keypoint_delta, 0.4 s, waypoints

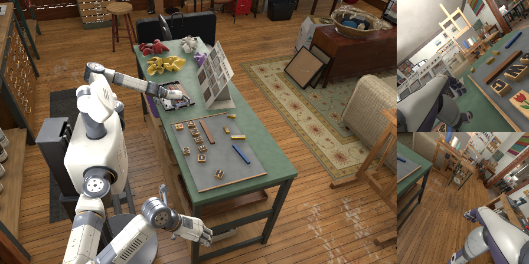R 4 979 482, 0 100 0, 100 0 7, 96, tips 15 -12 123, 21 106 124, 4 106 125, -13 107 122, -28 104 102. L -59 1165 1406, 42 90 6, -90 43 -12, 44, tips 15 -18 124, 24 -76 125, 7 -77 125, -10 -40 66, -21 -39 60. Base. Camera 1249, 2 70 71, 100 -3 0

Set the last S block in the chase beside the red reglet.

R500500500 L510497471481506492498507468t500504500i500496500m500496500r500500499l499500500
